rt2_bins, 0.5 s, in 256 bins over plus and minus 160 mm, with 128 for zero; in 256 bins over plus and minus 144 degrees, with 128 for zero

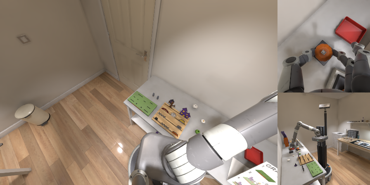R 395 -577 95, 11 -52 -85, -98 -21 0, 49, tips 0 -38 176, 30 95 176, 0 35 178, -30 95 176. Base. Camera 11 174 961, 56 14 -81, 25 -97 0

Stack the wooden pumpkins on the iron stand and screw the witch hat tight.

0 128 128 126 128 128 128 197 128 128 128 128 128 128 128 128 128 128 128 128 128 128 128
